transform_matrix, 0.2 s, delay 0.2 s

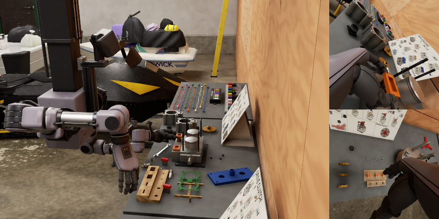R 376 -456 1102, -40 23 -89, 71 -54 -46, 96, tips 15 -12 123, 26 105 124, 5 106 125, -16 106 122, -40 102 103. L 436 404 888, 99 -2 -15, 1 -98 20, 32, tips 15 -13 124, 23 -75 126, 5 -45 62, -12 -43 55, -28 -40 51. Base. Camera 727 -1563 1753, -17 93 -33, 99 17 -2
right matrix: 0.584 0.708 -0.398 0.376 0.811 -0.538 0.232 -0.456 -0.050 -0.458 -0.888 1.102; gripper: 0.096; thumb: 0.015 -0.012 0.123; index: 0.026 0.105 0.124; middle: 0.005 0.106 0.125; ring: -0.016 0.106 0.122; little: -0.040 0.102 0.103
left matrix: 0.149 0.013 0.989 0.436 0.203 -0.979 -0.018 0.404 0.968 0.203 -0.149 0.888; gripper: 0.032; thumb: 0.015 -0.013 0.124; index: 0.023 -0.075 0.126; middle: 0.005 -0.045 0.062; ring: -0.012 -0.043 0.055; little: -0.028 -0.040 0.051
base: 0.000 0.000 0.000

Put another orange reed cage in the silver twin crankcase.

right matrix: 0.584 0.708 -0.398 0.376 0.811 -0.538 0.232 -0.456 -0.050 -0.457 -0.888 1.102
left matrix: 0.153 0.015 0.988 0.436 0.133 -0.991 -0.006 0.400 0.979 0.133 -0.154 0.882; gripper: 0.017; thumb: 0.020 -0.044 0.117; index: 0.020 -0.046 0.117
